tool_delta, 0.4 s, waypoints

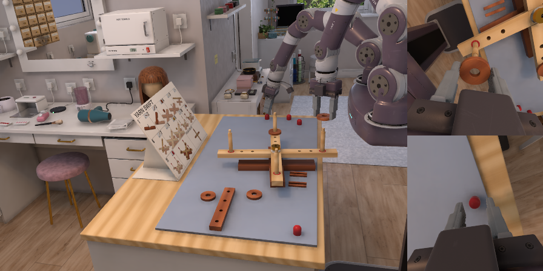R 261 640 1752, -22 97 11, 43 -1 90, 37. L 380 485 1228, 1 100 0, -70 1 71, 50. Base. Camera 703, -3 40 92, 100 8 0

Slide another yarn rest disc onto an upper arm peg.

R500500500 L506499569500500500490 B500500500
